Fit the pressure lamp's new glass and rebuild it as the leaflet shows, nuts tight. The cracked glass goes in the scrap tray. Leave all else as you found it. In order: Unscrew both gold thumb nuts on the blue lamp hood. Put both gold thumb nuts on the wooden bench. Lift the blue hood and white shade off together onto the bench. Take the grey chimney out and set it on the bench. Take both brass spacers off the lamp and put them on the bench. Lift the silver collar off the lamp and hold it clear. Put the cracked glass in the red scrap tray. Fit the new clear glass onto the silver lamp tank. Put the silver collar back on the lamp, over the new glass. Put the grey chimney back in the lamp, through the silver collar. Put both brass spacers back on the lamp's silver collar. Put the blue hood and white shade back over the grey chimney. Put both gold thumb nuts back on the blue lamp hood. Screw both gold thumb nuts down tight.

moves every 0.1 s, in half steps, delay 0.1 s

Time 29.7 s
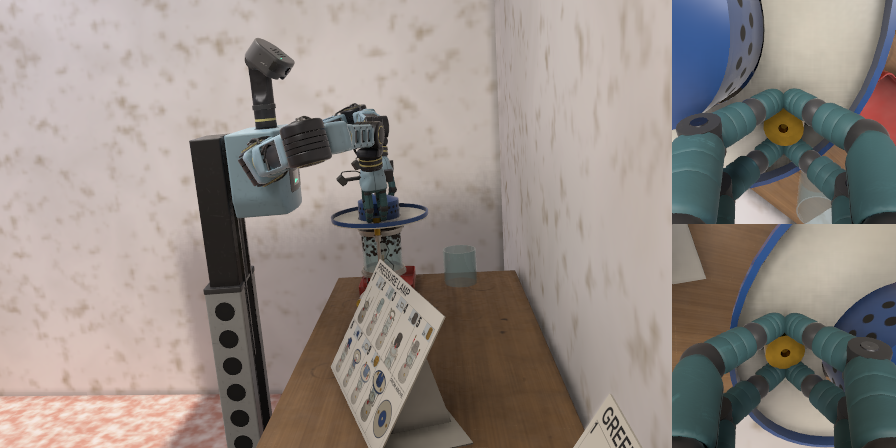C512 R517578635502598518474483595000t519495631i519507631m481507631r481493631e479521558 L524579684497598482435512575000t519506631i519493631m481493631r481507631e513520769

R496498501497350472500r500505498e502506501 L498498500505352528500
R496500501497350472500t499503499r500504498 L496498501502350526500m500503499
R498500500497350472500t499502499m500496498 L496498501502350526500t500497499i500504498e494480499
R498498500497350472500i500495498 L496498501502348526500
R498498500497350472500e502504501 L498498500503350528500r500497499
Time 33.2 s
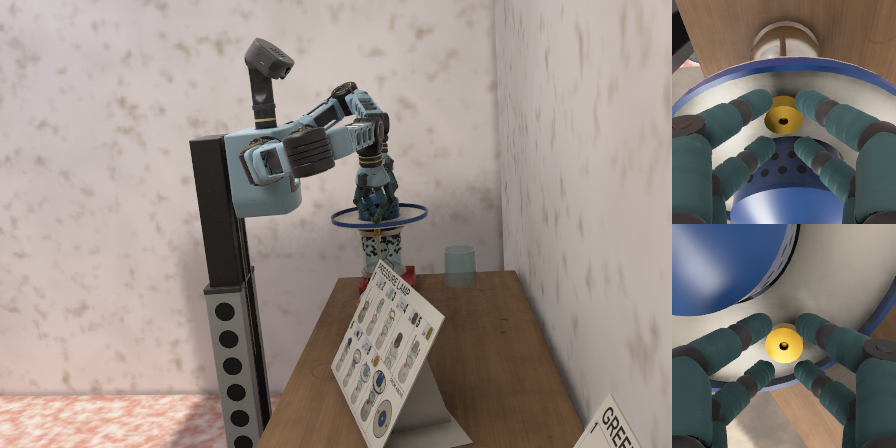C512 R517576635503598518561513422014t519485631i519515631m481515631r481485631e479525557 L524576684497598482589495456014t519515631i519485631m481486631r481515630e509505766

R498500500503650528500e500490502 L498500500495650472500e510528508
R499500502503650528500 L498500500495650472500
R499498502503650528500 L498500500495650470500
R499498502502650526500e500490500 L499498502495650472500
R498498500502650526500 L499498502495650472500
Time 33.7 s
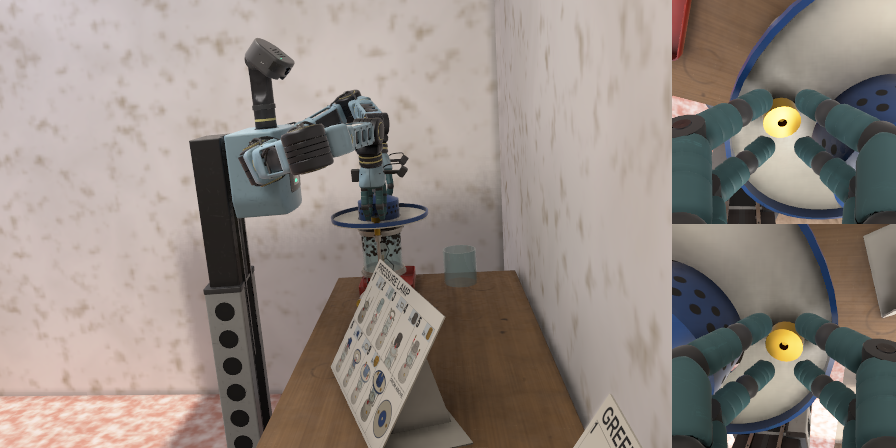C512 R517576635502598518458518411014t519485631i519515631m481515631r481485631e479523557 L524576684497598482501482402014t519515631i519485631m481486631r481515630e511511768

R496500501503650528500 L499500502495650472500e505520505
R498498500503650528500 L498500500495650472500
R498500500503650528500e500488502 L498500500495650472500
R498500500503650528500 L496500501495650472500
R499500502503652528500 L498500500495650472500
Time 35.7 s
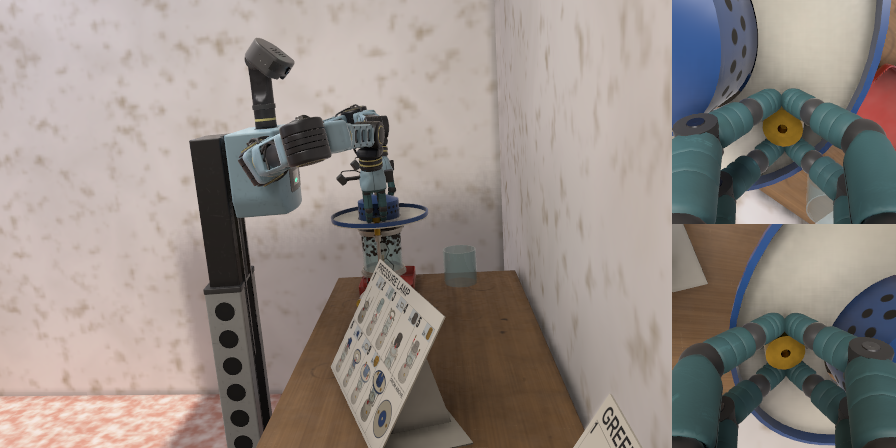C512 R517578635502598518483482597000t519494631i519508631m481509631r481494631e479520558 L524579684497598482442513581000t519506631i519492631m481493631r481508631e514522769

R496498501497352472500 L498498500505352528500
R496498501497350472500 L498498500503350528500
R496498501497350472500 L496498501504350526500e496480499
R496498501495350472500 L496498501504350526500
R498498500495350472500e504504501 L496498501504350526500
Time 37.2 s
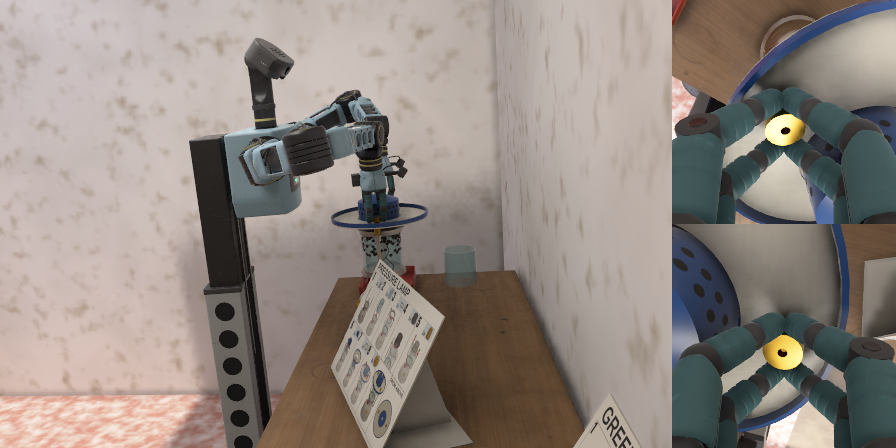C512 R517578635502598518528517405000t519494631i519508631m481507630r481493632e479524557 L524578684497598482567489426000t519505632i519492631m481493631r481507631e510508767

R496498501497350472500 L498498500505350528500
R496498501497350472500 L498498500505350528500
R496500501497350472500e500506498 L498498500505350528500
R498500500497350472500 L498500500502350526500e486466485
R498500500497350472500 L498500500502348526500
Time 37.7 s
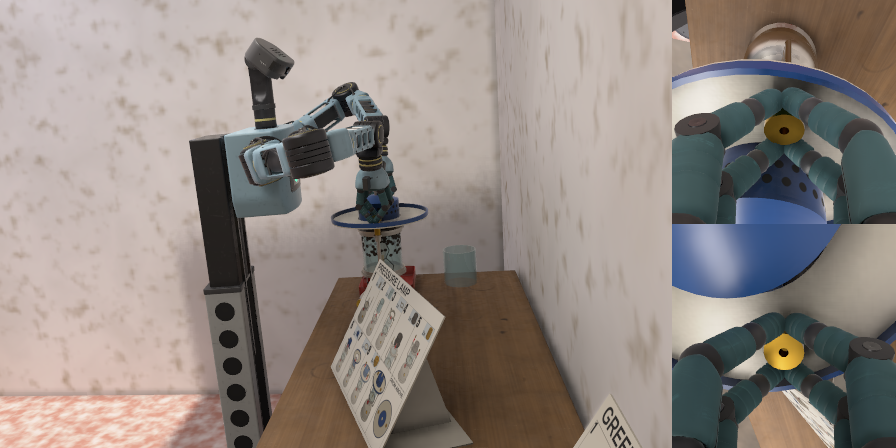C512 R516578635502598518598501480000t519494631i519508631m481507630r481494631e479526557 L524578684497598483597507524000t519505632i519492631m481494631r481507631e508501764

R498500500495350472500 L498500500505350528500
R498500500495350472500 L496500501505350528500
R499496502496374476500e502500500 L499496502504376524500
R499492502499420486500 L498490500501420514500
R499482502 L497482503
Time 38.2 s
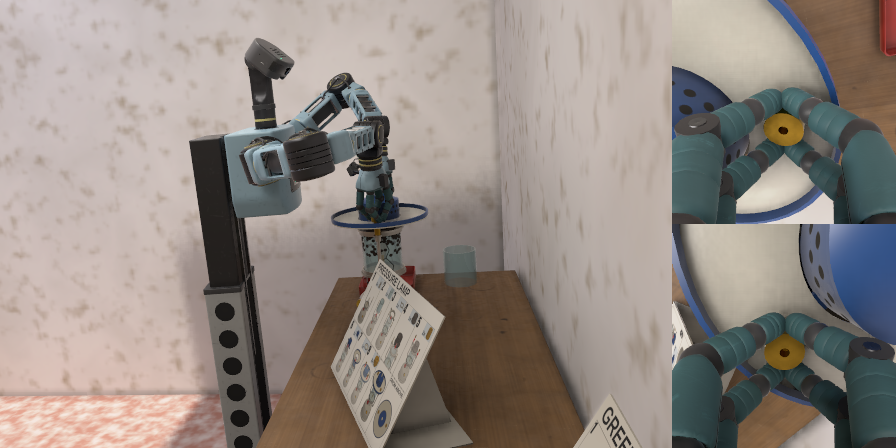C512 R517578634502598518567485572000t519494631i519508631m481507631r481494631e480527557 L524578684497598483528518594000t519505632i519492631m481494631r481508631e504494761

R497474503 L496474501
R499464502 L497464503
R499456502 L498456500
R498458500 L498458500
hold
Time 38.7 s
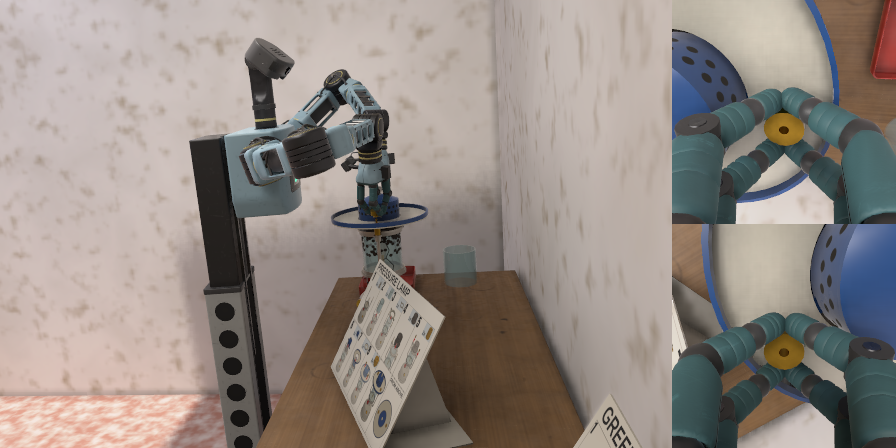C512 R517572635502598518560484578000t519494631i519508631m481507631r481494631e480524558 L524572684497598482519518596000t519505632i519492631m481494631r481508631e502492762

L498486500
hold
hold
hold
R478498470500542500500 L538500536502502500500
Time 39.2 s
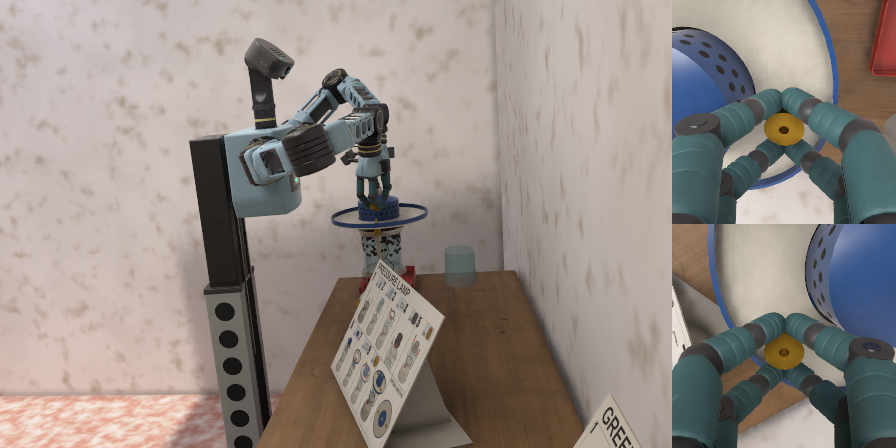C512 R517569634502598518560484578000t519494631i519508631m481507631r481494631e480524558 L524570684497598482519518596000t519505632i519492631m481494631r481508631e502492763

R464498437498584500500 L576500568502504500500
R471498406499620502500 L607504591504504499500
R491498395497630503500 L610514596504504499500e506534532
R503498388497634503500 L600536587506504499500e515538519
R504500382497634503500 L584562574506504499500e525552517
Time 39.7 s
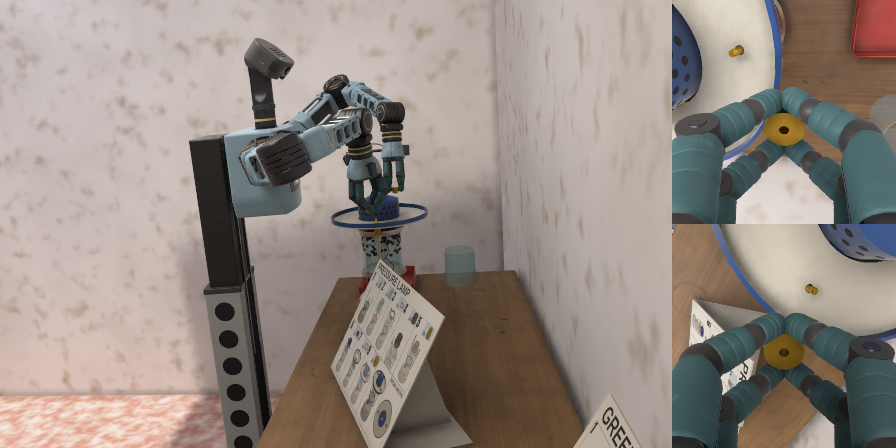C512 R513569620512598513595485526000t519494631i519508631m481507631r481494631e462529551 L540571697497599484522517596000t519505632i519492631m481494631r481508631e503499770

R492500376497636503500 L563596555506504499500e533564510
R481502373497636503500 L543622539505506497500e539578507
R470510378497636503500 L528644528505506497500e541580498
R464520385499634502500 L522652521505506497500e540586494
R460538397499634502500 L519658520505504497500e536588489
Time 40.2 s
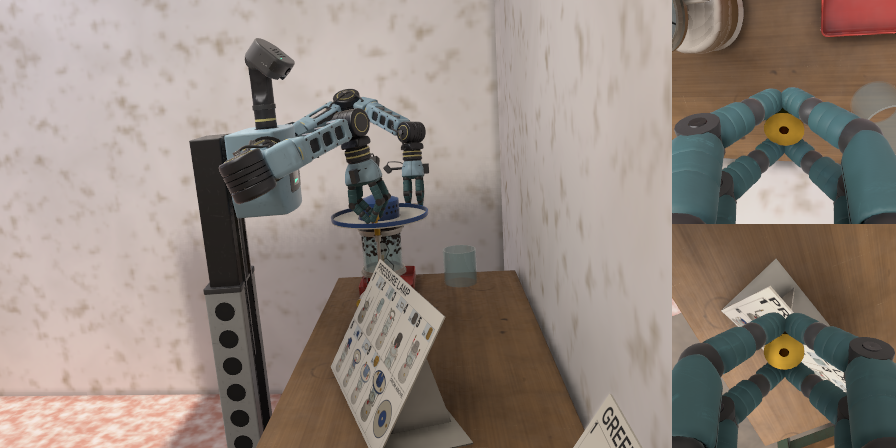C512 R511570594515599499576488437000t519494631i519508631m481507631r481494631e443535549 L552593707496599487525513596000t519505632i519492631m481494631r481508631e510514771

R459552409499634502500 L519660520505504497500
R459570424499636504500e443522512 L517660520503504497500e528600481
R456582439499636502500e451518512 L517660520503506497500e525600475
R451594452500636502500e454514513 L517660520503506495500
R443600462500634502500e454508515 L517658518503506495500
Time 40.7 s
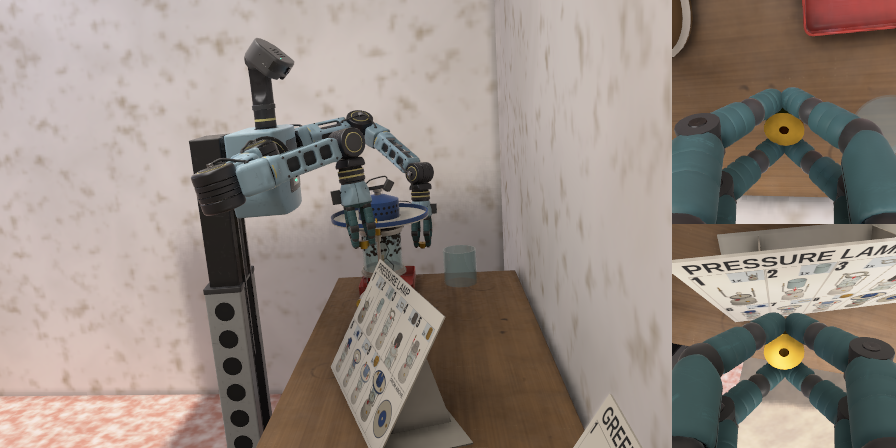C512 R503583577506599489492489401000t519494631i519508631m481507631r481494631e430540552 L557626711496599490529510595000t519505632i519492631m481494631r481508631e517534766

R435602471500634502500e450506516 L514650517503504495500
R429602478500634500500e447504519 L512638514503504497500
R423602490500634500500e448504521 L507616511
R421600497500634500500e448504523 L501592506
R430600492500634500500e458510521 L499562504
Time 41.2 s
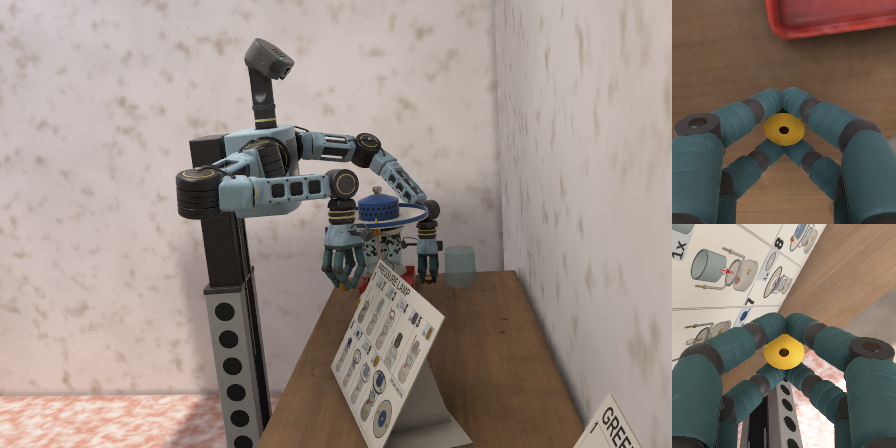C512 R489605571494599490414490450000t519494631i519508631m481507631r481494631e418541556 L560654714496600493532508594000t519505632i519492631m481494631r481508631e518551757

R440600484500634498500e469510518 L499538502
R456600472500634498500 L498520500
R466602463499632496500e503490497
R471602458499632496500e525474486
R473602455498632499500e545462474
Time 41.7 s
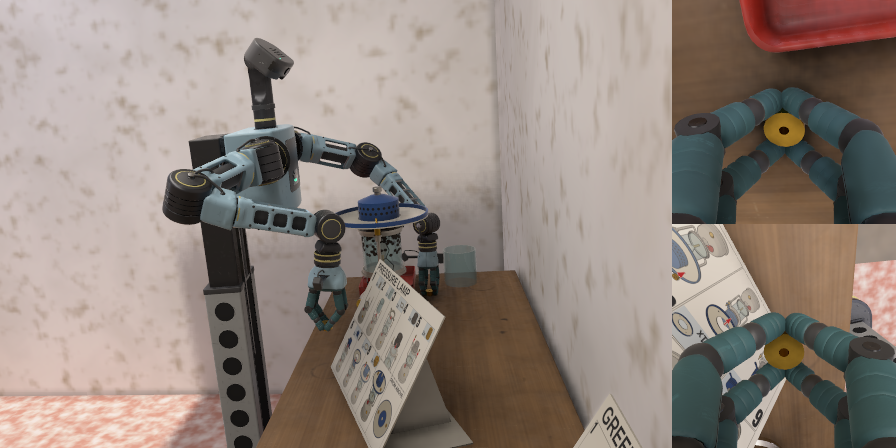C512 R479627566490599499410491542000t519494631i519508631m481507631r481494631e416540557 L560661714497600493532508594000t519505632i519492631m481494631r481508631e518554755

R473600455498634499500e559458471 Le500500498
R473598455497632497500e571464470
R476594461497618497500e578476473 Le499500496
R480588468497596497500e581492476 Le500502498
R487580481500562498500
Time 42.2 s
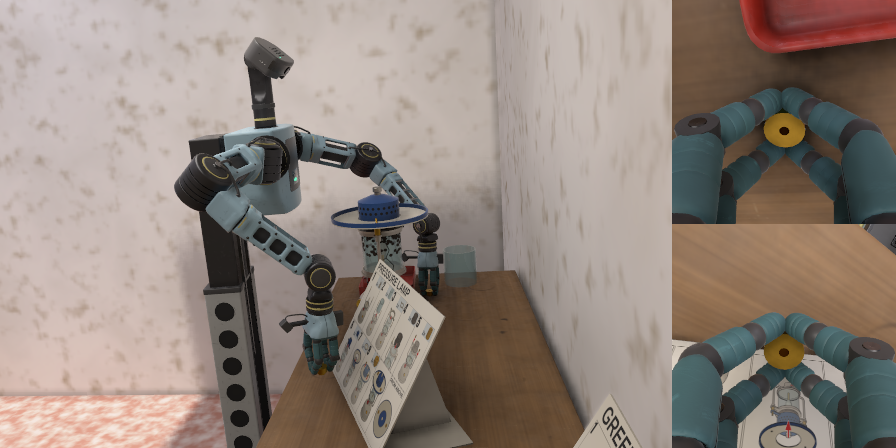C512 R474648557493600506478492597000t519494631i519508631m481507631r481494631e431534551 L560661714497600493532508594000t519505632i519492631m481494631r481508631e518554754

R492570492500532498500
R496550499
R498532500
R499514502
R499506502 Lt499497498
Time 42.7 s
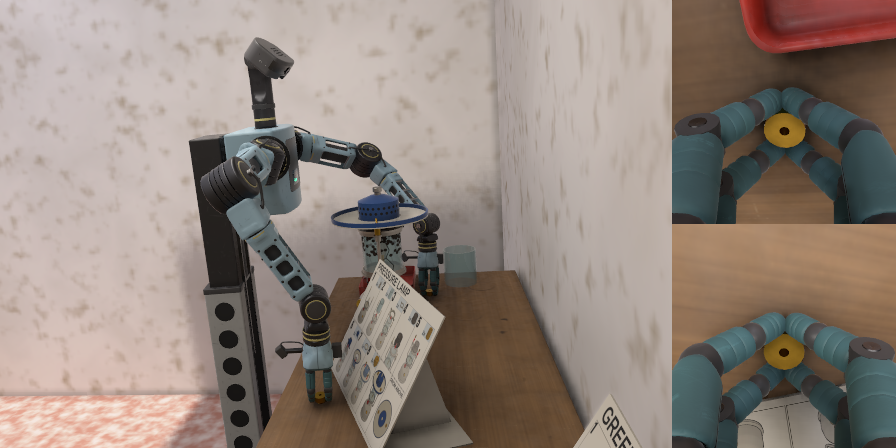C512 R473660556496600507498492600000t519494631i519508631m481507631r481494631e440538549 L560661714497600493532508594000t519505632i519492631m481494631r481508631e518554754

Rt499498500i500500499m500501500r500500499 Lt499501499i500500499m500499500r500501500
R498502500t499491501i500507500m500507501r500492500 L500502500t499509499i500493499m500491500r500508500
R498502500t500487501i500511501m500512501r500487500 Lt499514500i500489500m500487500r500512500
Rt500488500i500511500m500511500r500486500 Lt500514500i500489500m500487500r500511500
Rt500494500r500488500 L499500502t500511500r500509500
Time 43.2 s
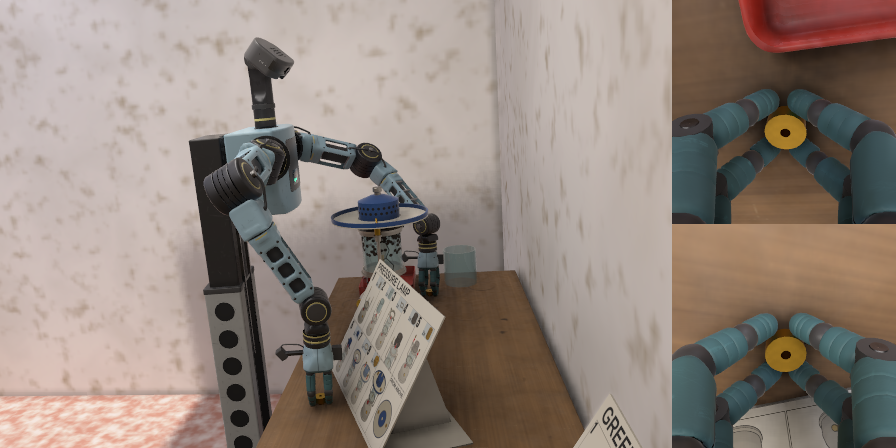C512 R473661555496600507498493600015t519484631i519515631m481515631r481488631e441538549 L560661713497600493532508594013t518514631i519485631m481485631r481515630e518555754

Rr500490501 Lt500508500m500496500r500507500
Ri500501500r500492501 Lm500499500
Li500501500m500501500r500502501
R500484502r500495501 L499486502t500499500i500503499m500504499r500497500
R500458502 L498460500t500498500
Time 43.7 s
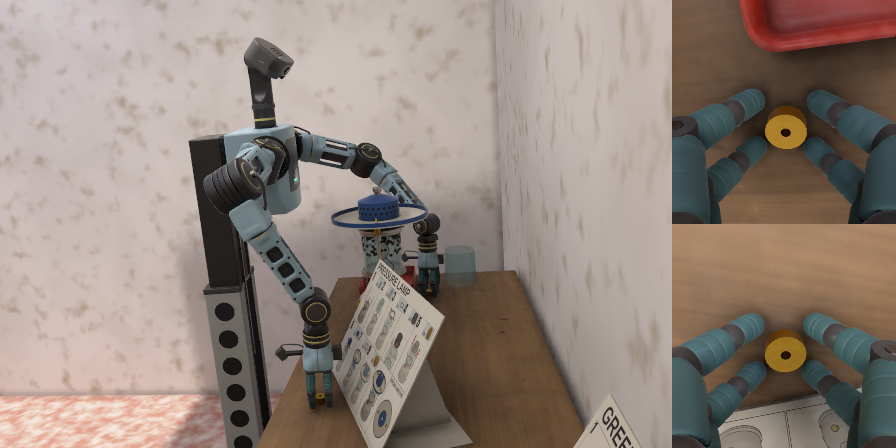C512 R473661556496600507498493600024t518480631i519520631m481520631r481478631e440538549 L560661714497600493532508594026t518523630i519481631m481480631r481522630e518554754

R506424517500492500500r500499500 L492424502500508498500t500497500
R514396542500482498500r500503500 L482390502501524498500m500501500
R524380564500472498500r500504500e438454517 L472368503501538498500t500500501m500499500r500499500
R531372577500466498500e447458517 L466358504502548500500t500500501i500497501m500497501r500501501
R535370582500462498500r500502500e457464517 L464354505502554500500
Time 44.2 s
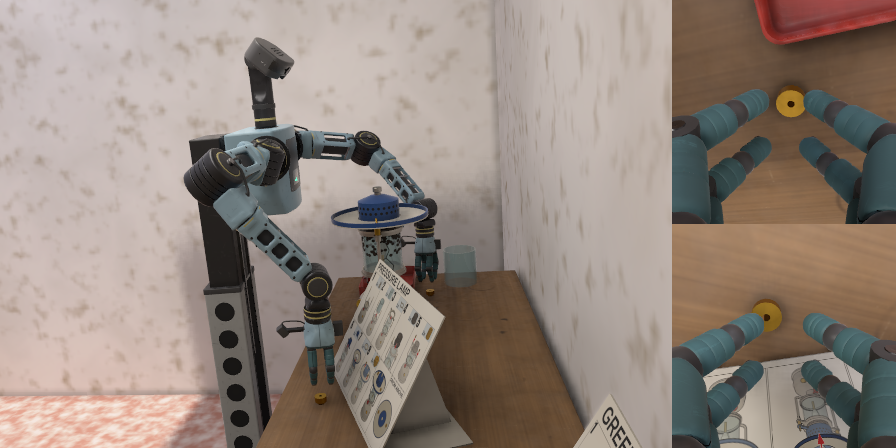C512 R476644562496600506488493599024t518480631i519520631m481520631r481478631e428530552 L557643714498600494544506589021t518520631i519483630m481483630r481519630e517539764

R537368584500460498500e467476516 L464352503502556500500
R544368580500460498500e476486510 L464350503502556500500
R556368569500460498500e499502502 L464350503502556500500m500499500
R570368559500460498500e520514491 L464350503502554500500
R581370554500460500500e549524480 L464352503502554500500
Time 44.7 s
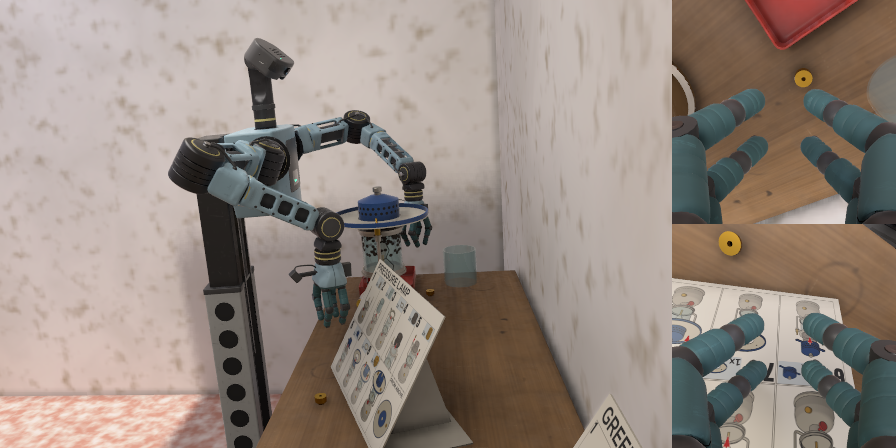C512 R485616577496600504461495592024t518480631i519520631m481520631r481480631e423527554 L550612715499600496575504566024t518520631i519480631m481480631r481520631e511523774

R583370562500460500500 L464352503504556501500
R578370574500460500500 L464352503504556501500
R567368587500460498500 L462350503504556501500
R551368597500460498500 L462350503502556500500
R532368605500460498500 L460350506502556500500t500512500i500488500m500488500r500511500
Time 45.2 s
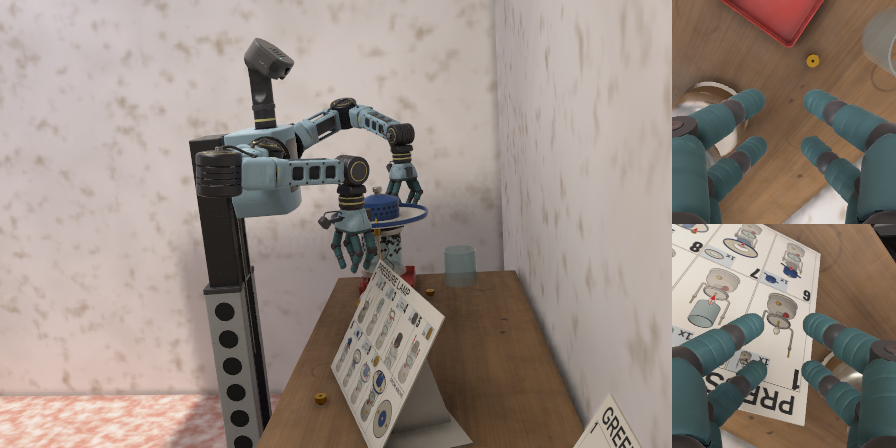C512 R502590591496600502437496578024t518480631i519520631m481520631r481480631e441532549 L543582715499600498595502533024t518520631i519480631m481480631r481520631e502513780

R513368610500462498500 L460352506502556500500t500523500i500477500m500476500r500523500e468454506
R496372610500462498500t500488500i500512500m500511500r500489500 L448368507502556500500t500533500i500467500m500467500r500533500
R480382610500460498500t500476500i500524500m500523500r500477500e632478525 L425396506502554500500m500474499r500527499
R487400612502460500500t500467500i500534500m500533500r500467500e640472540 L423432507502546500500i500484499m500484499
R506424618502460500500t500468500i500536500m500537500r500463500e649464562 L446464505r500507499
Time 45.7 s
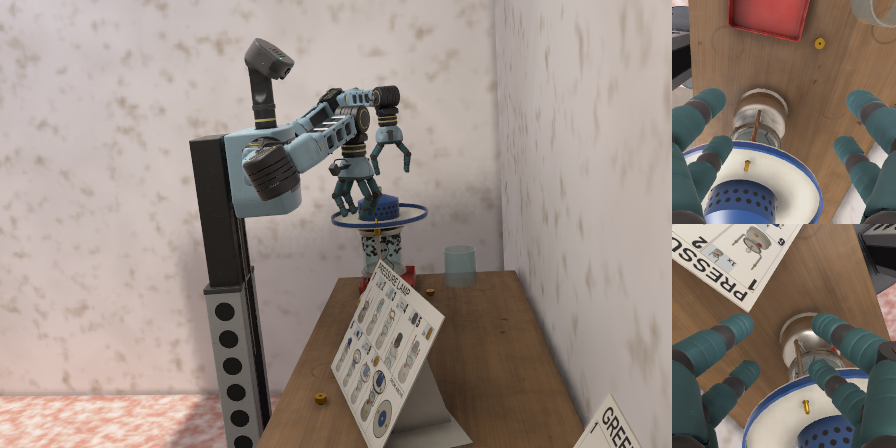C512 R503564613498600500418499558056t518463632i519535632m481534632r481466632e469531552 L533555716500600500600500494089t518554632i519449632m481448631r481552632e495506784

R534448628502460500500t500477499m500526499r500474499e649456579
R554472635502460500500e636444594 L492496502
R562488641502460500500e623446608 L498500500500502502500
R563496645501462498500e611456617
R554504637501464498500
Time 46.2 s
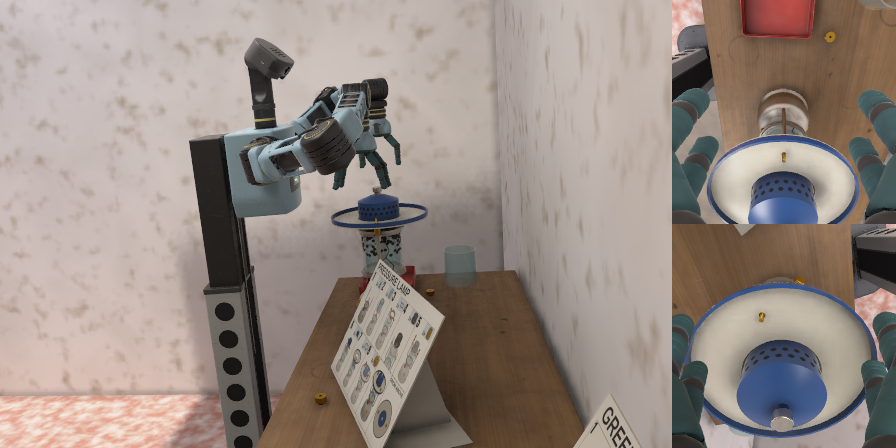C512 R512555639498600499406498533112t518434631i519566631m481565631r481435631e497521571 L528553716500600500599500485095t518556632i519445631m481444631r481556631e494505784

R546516620503468495500
R534522586503476495500
R518518549
hold
R499502504
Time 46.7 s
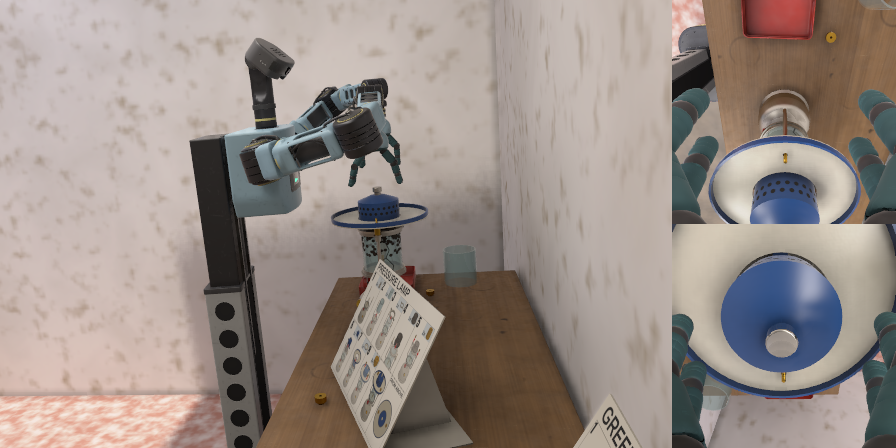C512 R520558659499600499401499515112t518434631i519566631m481566631r481435631e507520586 L528553717500600500599500485095t518556632i519445631m481444631r481556631e494505784

hold
hold
hold
hold
R498518499
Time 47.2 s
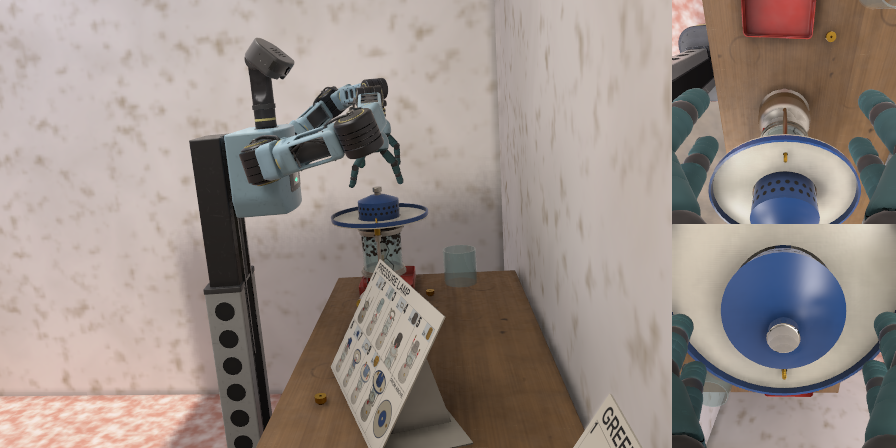C512 R520558659500600500401500515112t518434631i519566631m481566631r481435631e507520586 L528553716500600500599500485095t518556632i519445631m481444631r481556631e494505784

R498536499
R498552499
R498554499
R498554499
R498550499
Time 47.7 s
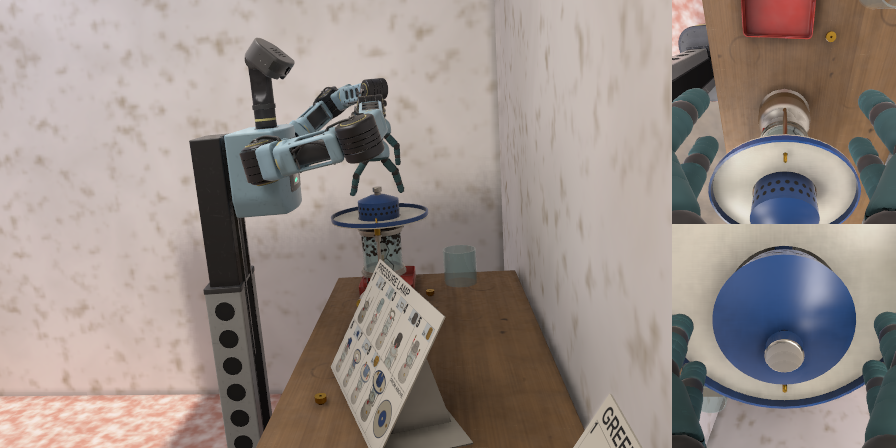C512 R520566659500600500401500515112t518434631i519566631m481566631r481435631e508524585 L528553716500600500599500485095t518556632i519445631m481444631r481556631e494505784

R498538499
R498526499
hold
hold
hold
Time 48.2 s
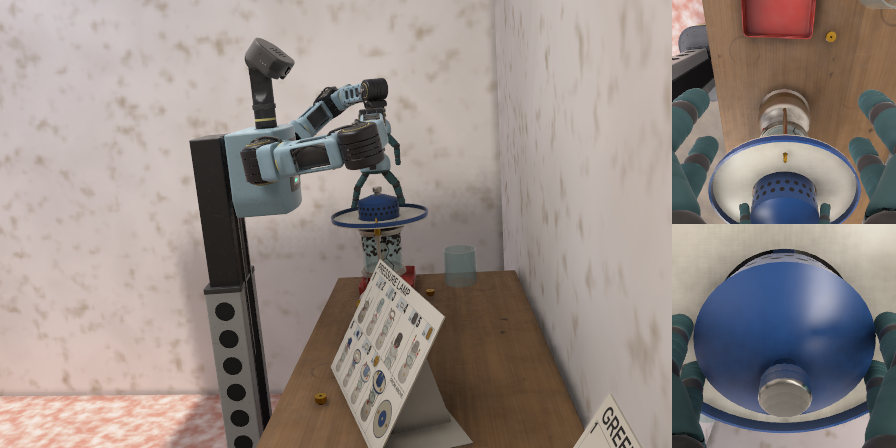C512 R520573659500600500401500515112t518434631i519566631m481566631r481435631e508527584 L528553716500600500599500485095t518556632i519445631m481444631r481556631e494505784

Rt500505500i500495500m500495500r500505500
hold
Rt500504500m500495500r500505500
Rt500503501i500494502m500493502r500506502
Rt500513504i500480505m500479505r500520505
Rt500522504i500465504m500465504r500534504
R498498499t500524504i500462504m500461503r500538503
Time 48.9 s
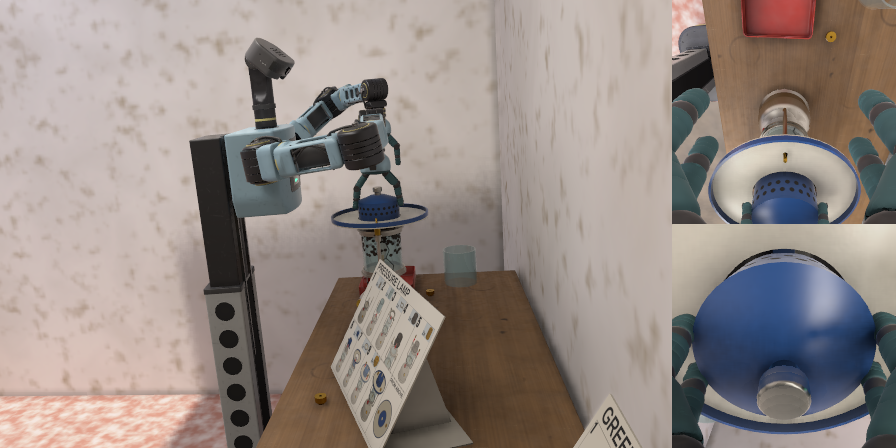C512 R520573659500600500401500515106t518439632i519561632m481561631r481439632e508527584 L528552716500600500599500485095t518556632i519445631m481444631r481556631e494505784

R498488499t500524503i500462503
R498476499
R498466499r500538502
R496458501
R496446501
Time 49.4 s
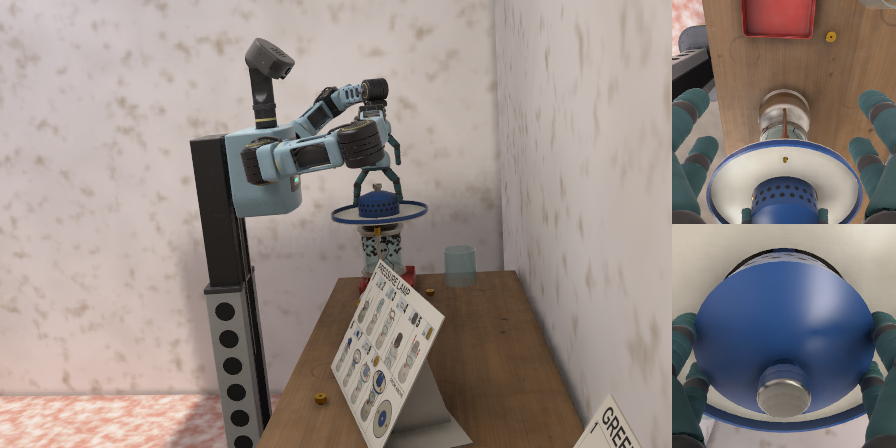C512 R520569659500600500401500515104t519440632i519561632m481560632r481440632e508525585 L528553716500600500599500485095t518556632i519445631m481444631r481556631e494505784

R498434500
R498444499
R498466499
hold
hold
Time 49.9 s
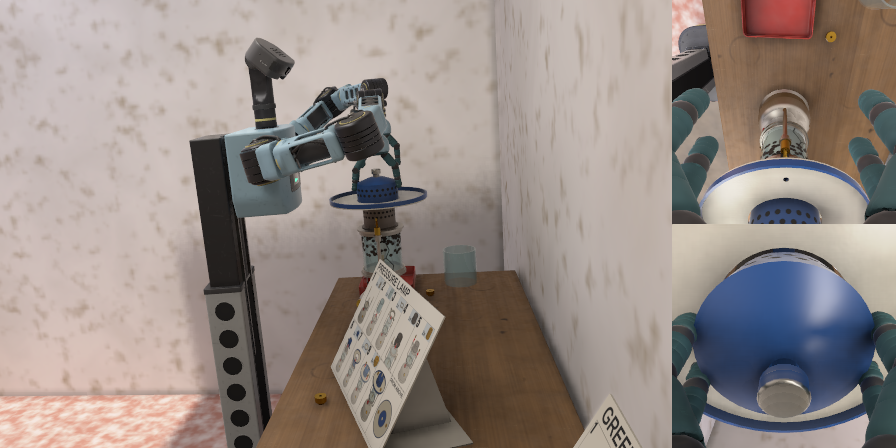C512 R520560659500600500401500515104t519440632i519561632m481560632r481440632e507521586 L528553716500600500599500485095t518556632i519445631m481444631r481556631e494505784

hold
hold
hold
R496498499
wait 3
R529498466 L493498463
R562498435 L488498425
R591498408 L483498391
R598498397 L482500377
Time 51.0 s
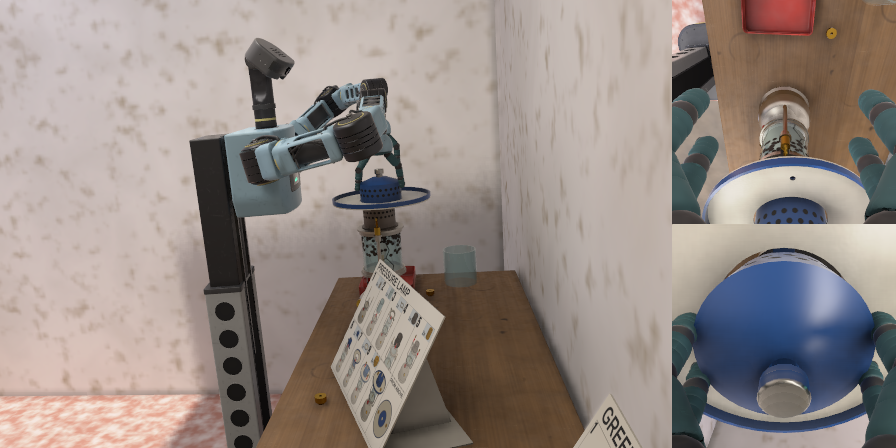C512 R526560654500600500401500515104t519440632i519561632m481560632r481440632e505523581 L527552710500600501599500485095t518556632i519445631m481444631r481556631e498502778

R600498397 L482500377
R599496401 L479500382e540468402
R598496404 L480498384e534470397
R598496404 L480498384e529476394
R594498407 L480498384e527482392
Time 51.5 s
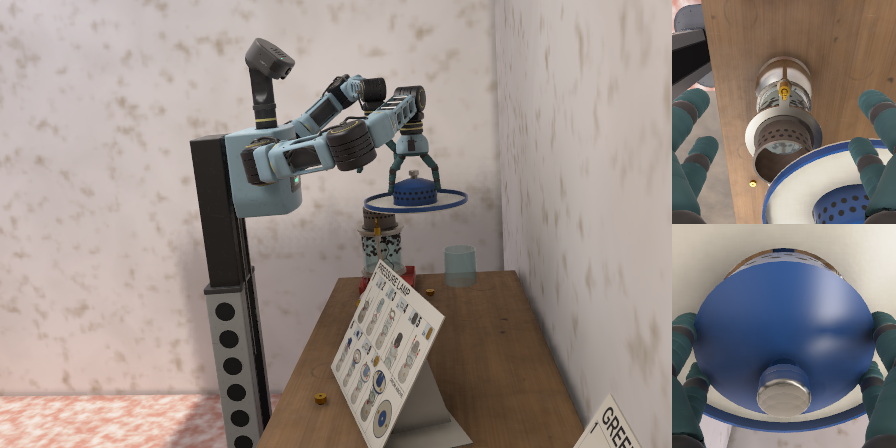C512 R547560633499600501401499515104t519440632i519561632m481560632r481440632e501525575 L524552685500600502599500485095t518556632i519445631m481444631r481556631e507495757

R591502410 L480502385e521490394
R578512423 L482514395e517498403
R563522439 L484530411e514506416
R541534459 L487552437
R525546477t499523503i501463503m501463502r501537502 L490568461
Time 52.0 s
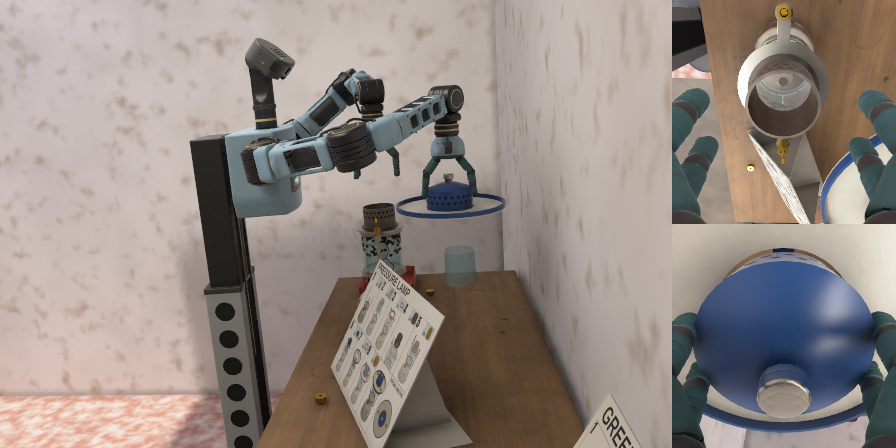C512 R565563616499600501401499515104t519440632i519561632m481560632r481440632e502527576 L521555663500600502599501485095t518556632i519445631m481444631r481556631e511494737

R510556491 L494556483
R504560499
R499564502 L496510501
R497564503
R494566501i501463503m501463502r501537502
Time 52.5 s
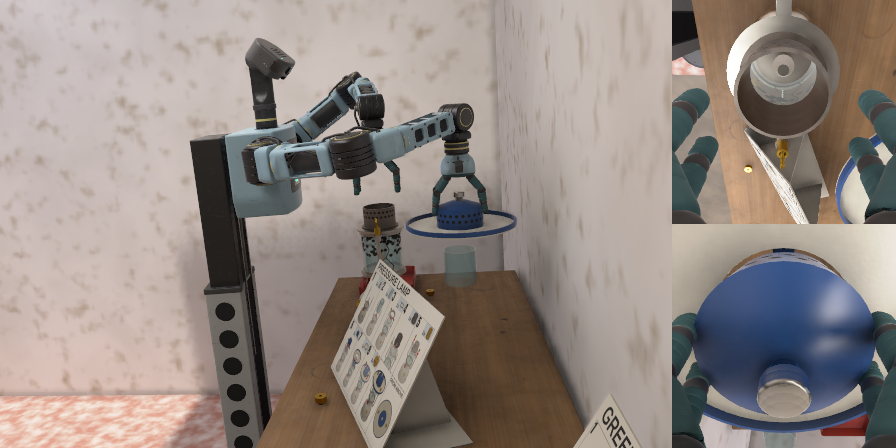C512 R567576614500600500401500515104t519440632i519561632m481560632r481440632e502532575 L520564659500600501599500485095t518556632i519444631m481444631r481556631e512496734

R496566501i501463503m501463502r501537502
R497566503i501463503m501463502r501537502
R497566503i501463503m501463502r501537502
R497566503i501463503m501463502r501537502
R497564503i501463503m501463502r501537502
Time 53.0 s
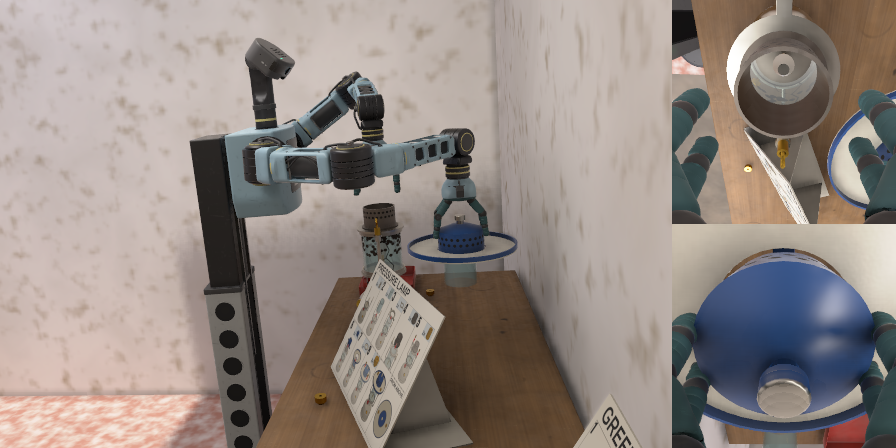C512 R567591614500600500401500515104t519440632i519561632m481560632r481440632e501538574 L520564659500600501599500485095t518556632i519444631m481444631r481556631e512497734

R497564503i501463503m501463502r501537502
R497564503i501463503m501463502r501537502e501522506
R497566503i501463503m501463502r501537502e504518507
R497566503i501463503m501463502r501537502
R497566503i501463503m501463502r501537502
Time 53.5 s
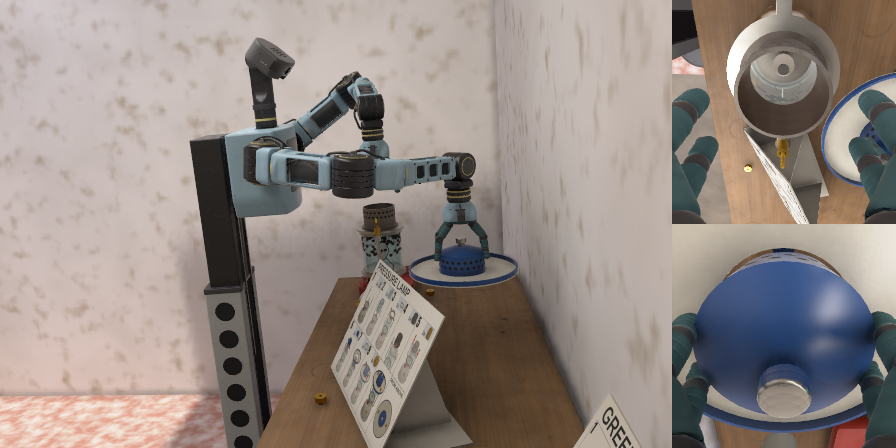C512 R567605614500600500401500515104t519440632i519561632m481560632r481440632e502543575 L520564659500600501599500485095t518556632i519444631m481444631r481556631e512497734

R496564501i502463503m501463502r502537502
R496566501i502463503m502463502r502537502
R496564501i502463503m502463502r502537502
R497564503i502463503m502463502r502537502
R497564503i502463503m502463502r502537502
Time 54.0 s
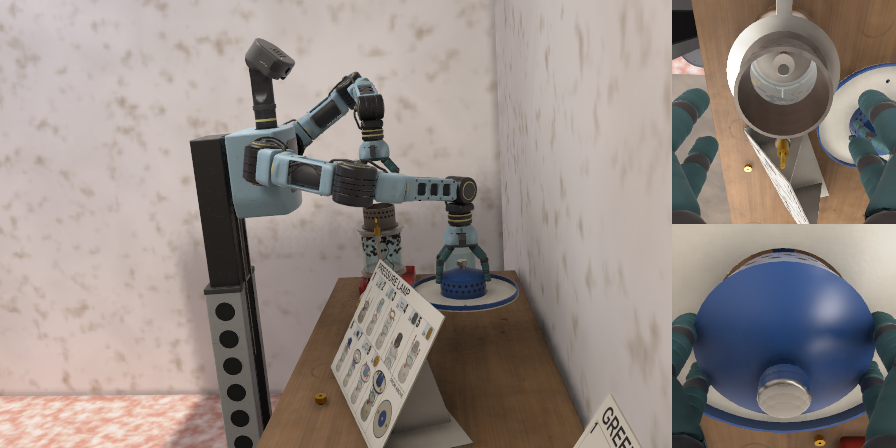C512 R567620614500600500401500515104t519440632i519561632m481560632r481440632e502548577 L520564659500600501599500485095t518556632i519444631m481444631r481556631e512497734

R497566503i502463503m502463502r502537502
R497566503i502463503m502463502r502537502
R497564503i502463503m502463502r502537502
R496564501t499524503i502463503m502463502r502537502
R496564501i502463503m502463502r502537502
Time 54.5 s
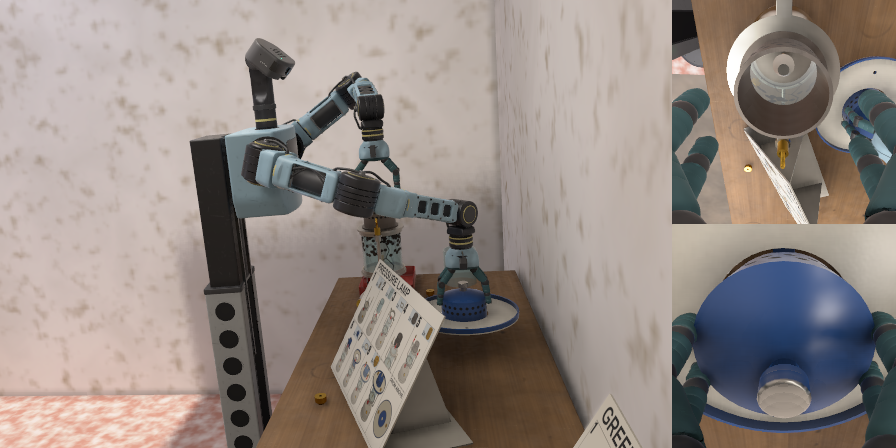C512 R567635614500600500401499515104t519440632i519561632m481560632r481440632e503555581 L520564659500600501599500485095t518556632i519444631m481444631r481556631e512497734

R496564501i502463503m502463502r502537502
R497566503i502463503m502463502r502537502
R499562502i502463503m502463502r502537502
R497550503i502463503m502463502r502537502
R497534503i502463503m502463502r502537502
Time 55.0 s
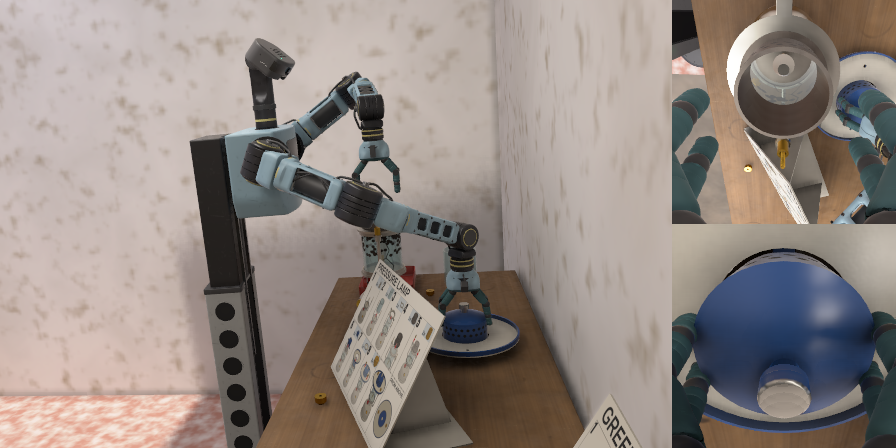C512 R567649614499600500401499515104t519440632i519561632m481560632r481440632e503561587 L520564659500600501599500485095t518556632i519444631m481444631r481556631e512497734

R496516501i502463503m502463502r502537502
R497508503t499518503i501472504m501472503r501528503
R496504501t500506501i500491502m500491502r500509502
Rt500499500i500501500m500501500r500499500
R499502502t500497500i500502500m500503500r500497500
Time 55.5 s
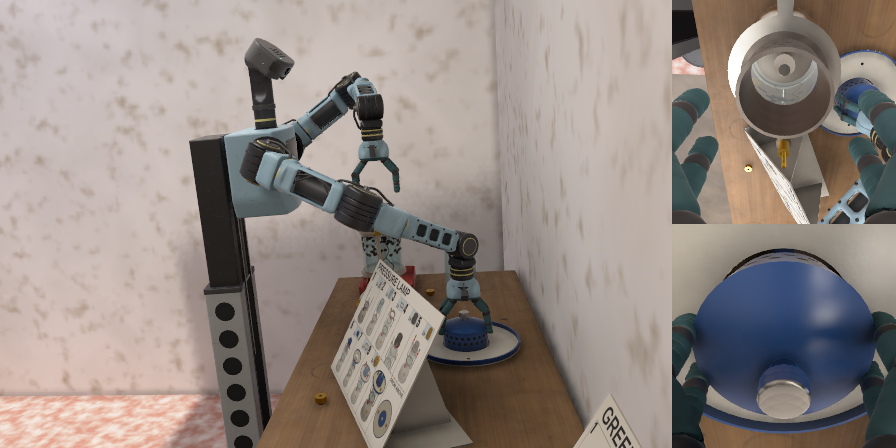C512 R567652614500600500401500515106t519439631i519562632m481561631r481439632e503563588 L520564659500600501599500485095t518556632i519444631m481444631r481556631e512497734

Rt500498501r500498501
Rm500501501
R496498501i500499501
hold
Ri500498501
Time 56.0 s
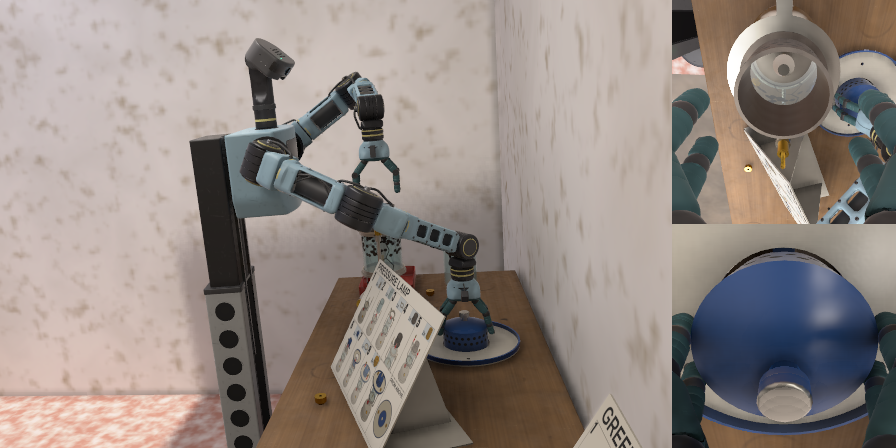C512 R567653614500600500401500515112t519436632i519565632m481565632r481435632e503563588 L520564659500600501599500485095t518556632i519444631m481444631r481556631e512497734

Ri500498501
Rr500502500
Ri500498501
R499496502
Rt500502501r500502501
hold
Ri500497501
Rr500502501
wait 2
L499518502
L498536500498500500500
Ri500497501 L496552501
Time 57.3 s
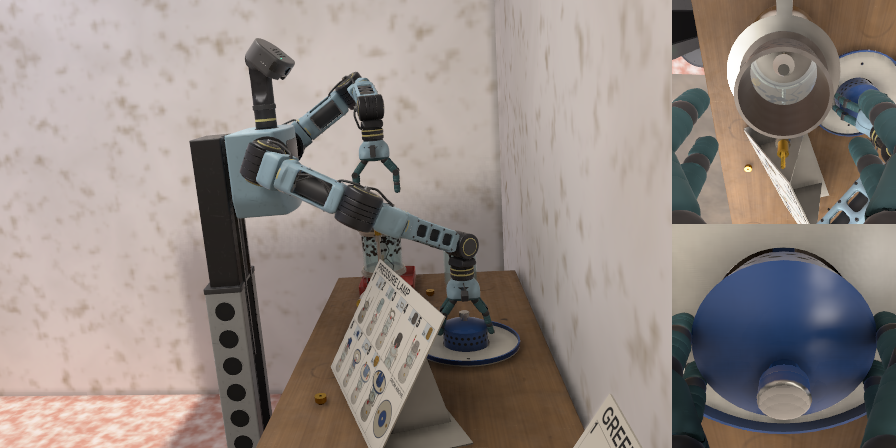C512 R567652614500600500401500515112t519436632i519564632m481565632r481436632e503563588 L520565659500600500599500485095t518556632i519444631m481444631r481556631e513497734

L497554503
Rt499502500i500496501 L497554503
L497550503
L499540502
L499526502
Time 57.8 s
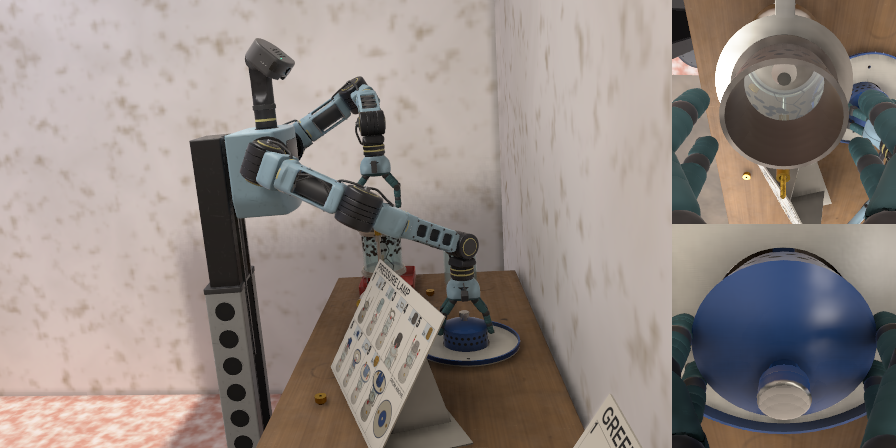C512 R567652614500600500401500515111t518437632i519564632m481565632r481436632e503563588 L520576659500600500599500485095t518556632i519444631m481444631r481556631e515501733

hold
Rt501501500
Rm500499500
Lt500496499i500506500m500505500r500495500
Rt500501501
